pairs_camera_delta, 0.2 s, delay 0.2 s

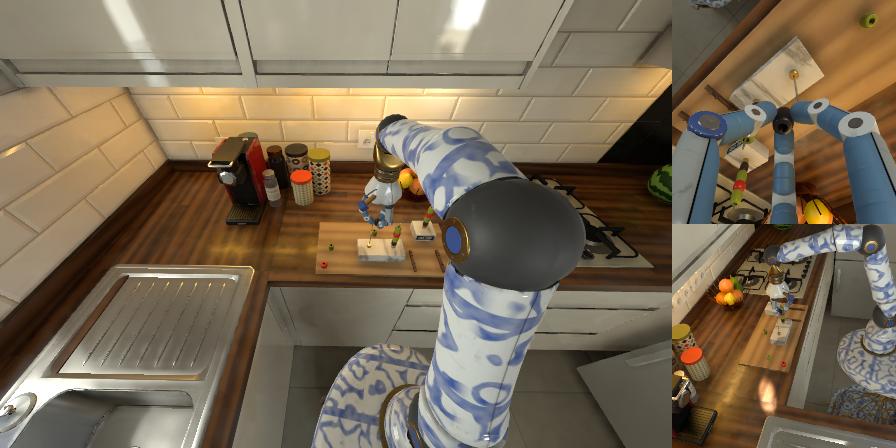R 119 -10 639, 0 69 72, -33 -68 65, 14, tips 0 -15 147, 13 7 146, -12 7 146. Base. Camera 1547, 0 -69 -72

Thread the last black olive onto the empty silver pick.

position x=-9 y=-11 z=+6 rotation rx=+0.0 ry=-1.2 rz=-1.2 grip=-14 thumb thumb_x=+0 thumb_y=+2 thumb_z=-1 index index_x=-3 index_y=-2 index_z=-2 middle middle_x=+5 middle_y=-2 middle_z=-2 | base forward=+0 left=+0 turn_left=+0.0
